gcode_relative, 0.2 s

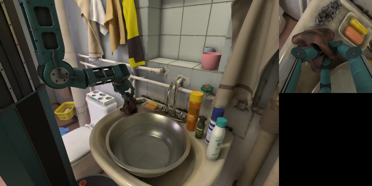R 282 304 200, 33 43 -84, 79 -61 0, 3, tips 0 -7 154, 10 6 154, -9 5 147. Base. Camera 331 -455 577, 1 91 -42, 100 -2 -1

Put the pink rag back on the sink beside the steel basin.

G91 G1 X0.4 Y0.0 Z-35.8 A0.0 B0.0 C0.0 S23.5
